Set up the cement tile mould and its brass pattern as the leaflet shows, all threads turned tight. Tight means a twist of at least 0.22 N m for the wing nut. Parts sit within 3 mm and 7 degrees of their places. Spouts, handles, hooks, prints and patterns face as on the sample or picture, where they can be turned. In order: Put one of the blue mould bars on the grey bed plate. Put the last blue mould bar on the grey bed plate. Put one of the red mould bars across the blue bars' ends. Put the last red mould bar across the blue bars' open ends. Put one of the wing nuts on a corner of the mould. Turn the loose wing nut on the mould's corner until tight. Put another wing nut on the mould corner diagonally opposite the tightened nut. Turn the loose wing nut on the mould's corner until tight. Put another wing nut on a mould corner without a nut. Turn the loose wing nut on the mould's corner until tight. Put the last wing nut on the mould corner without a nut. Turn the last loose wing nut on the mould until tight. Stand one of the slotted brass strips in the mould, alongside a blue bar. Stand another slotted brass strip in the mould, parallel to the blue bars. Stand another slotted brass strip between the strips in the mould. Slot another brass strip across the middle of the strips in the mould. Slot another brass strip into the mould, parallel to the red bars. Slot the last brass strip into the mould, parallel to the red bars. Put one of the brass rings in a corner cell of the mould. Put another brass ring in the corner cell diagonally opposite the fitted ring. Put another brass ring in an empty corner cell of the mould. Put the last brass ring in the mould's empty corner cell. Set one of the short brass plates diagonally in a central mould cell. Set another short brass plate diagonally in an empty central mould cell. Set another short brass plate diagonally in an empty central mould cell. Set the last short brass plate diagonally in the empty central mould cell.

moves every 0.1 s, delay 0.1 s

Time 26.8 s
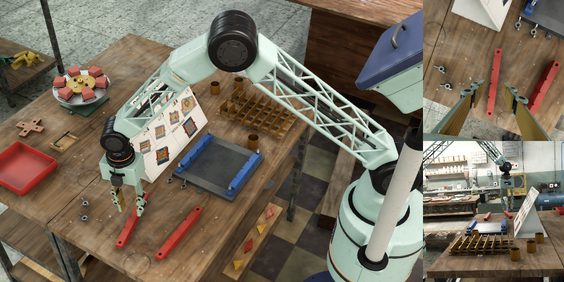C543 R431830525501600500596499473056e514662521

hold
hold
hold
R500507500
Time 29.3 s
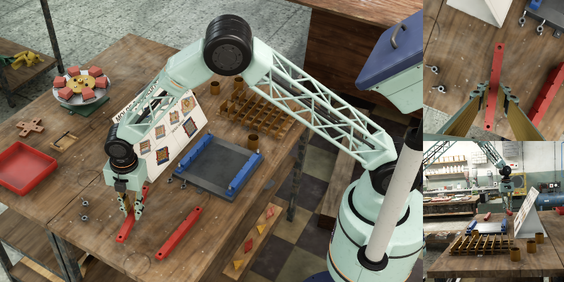C543 R433831527499600500597501477024e515661522

R532462532499488499500
R539479539500485499500
R542488541501484499500
R543493542501483498500
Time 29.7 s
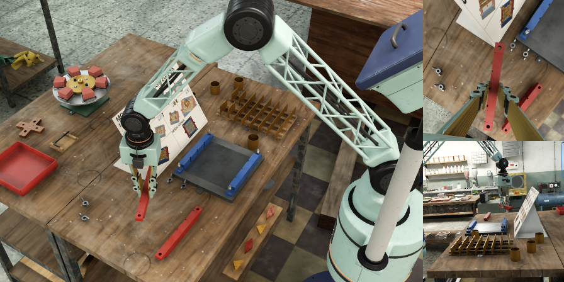C543 R447821542498600500600502497024e528649531

R542496542501484498500
R542497542501484498500
R543496542501484498500
R543496543501483498500
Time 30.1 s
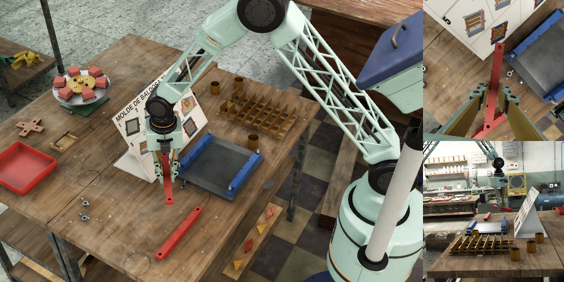C543 R465821559498600499598502522024e536643541

R542496542501484498500
R542496542501484498500
R543496542501484498500
R542497542501483499500
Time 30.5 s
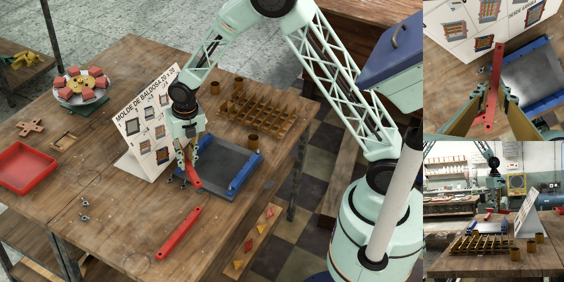C543 R482821576499600499589501545024e545639552

R543497542501484499500
R543496542501484498500
R543496542501484498500
R542497542501484498500
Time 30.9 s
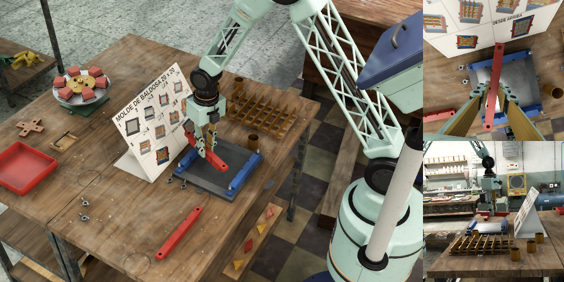C543 R499821594499600499576502565024e555636563

R542497542501484499500
R541496542501484499500
R540496539501485499500
R533501531501488498500
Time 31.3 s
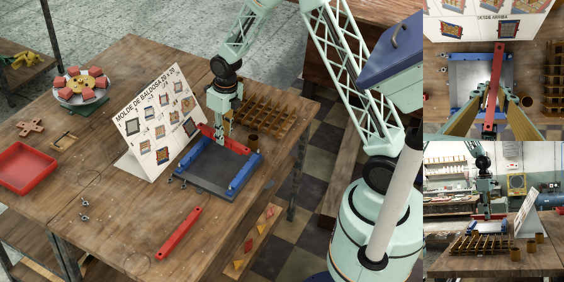C543 R515821611498600498558502581024e564635574

R523506523502491498500
R512510513
R504511505
R500508500
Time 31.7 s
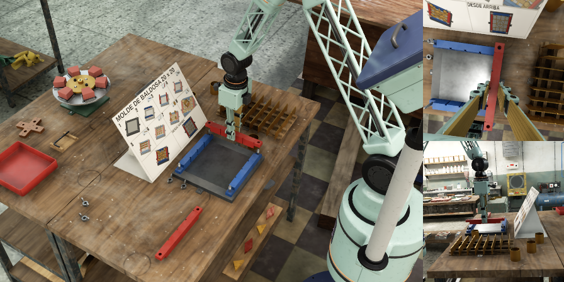C543 R522826617500600500552500586024e565637580

R500503499
R500498500500499500500
hold
hold
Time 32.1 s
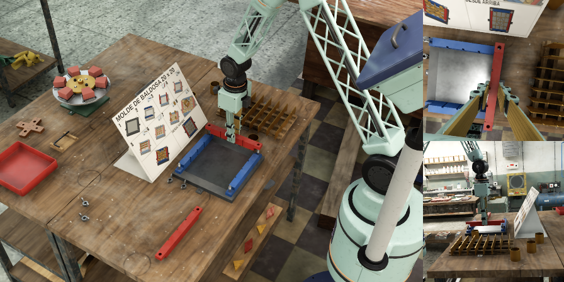C543 R522827617500600500551500586024e563639580

hold
R500498499
R501501499500501500500
R501504500
R501505501
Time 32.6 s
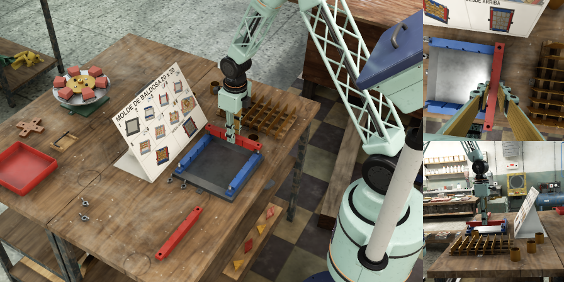C543 R522828617500600500551500586024e563639581

R501505501
R501505501
R501506501
R501508501
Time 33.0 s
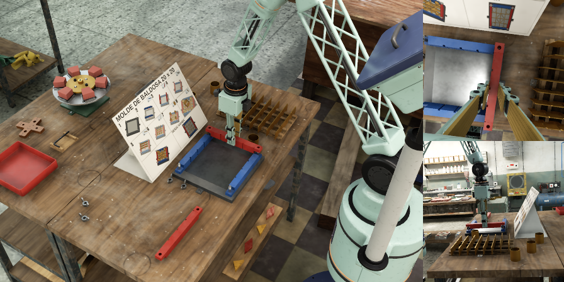C543 R522832617500600500551500586025e561642583

R501508501
R500508500
R500507500
R500504500
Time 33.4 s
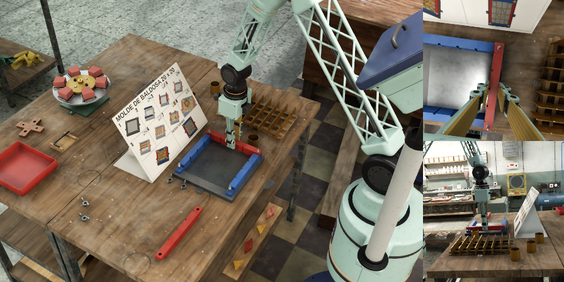C543 R522837617500600500552500586025e558645586

R500500500
hold
hold
R500496500500500500500
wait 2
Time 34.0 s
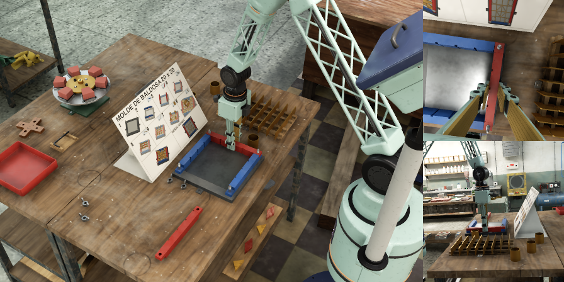C543 R522838617500600500551500586024e558645586

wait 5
R500500500500500500518
hold
hold
hold
R500498500
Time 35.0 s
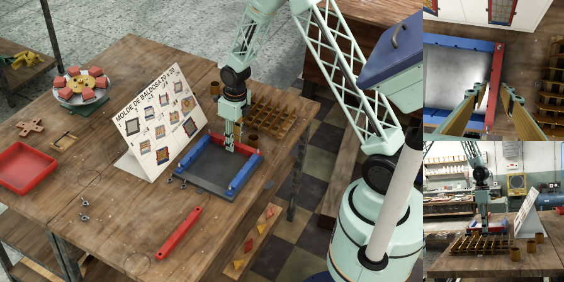C543 R522838617500600500551500586043e558645586

R500491499
R499481497500499500500
R496471490500496500500
R492467481500492500513
